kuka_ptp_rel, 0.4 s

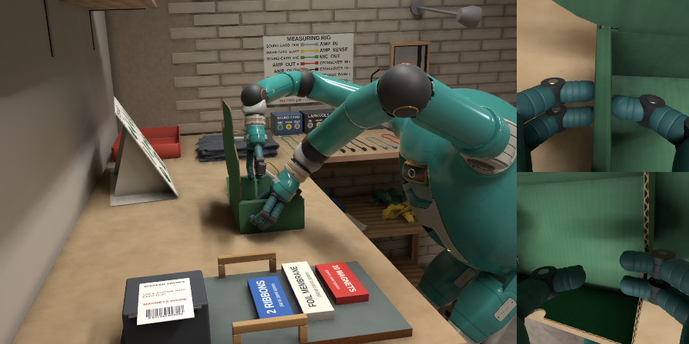R joints 130 66 -89 94 -63 68 -39, 560 -92 70, 5 36 -93, 2 -93 -36, 26, tips 0 -22 130, 12 21 131, -12 21 131. L joints 145 59 -118 117 -123 56 14, 604 111 26, 67 -3 -74, -2 -100 3, 10, tips 0 14 126, 12 -13 128, -12 -13 128. Torso joints 342. Base. Camera 749 1202 455, -14 -95 -27, -99 16 -3

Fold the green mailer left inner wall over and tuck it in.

R: PTP_REL {A1 -0.05, A2 -0.12, A3 0.02, A4 -0.28, A5 0.06, A6 0.08, A7 -0.16}
R: GRIP(33.9)
L: PTP_REL {A1 -1.63, A2 -1.19, A3 -0.23, A4 -0.52, A5 -1.79, A6 0.74, A7 1.80}
L: GRIP(0.2)
L: SET_thumb({thumb_x 0.0, thumb_y -1.3, thumb_z 1.1})
L: SET_index({index_x 0.0, index_y 3.2, index_z -0.3})
L: SET_middle({middle_x 0.0, middle_y 2.9, middle_z -0.4})
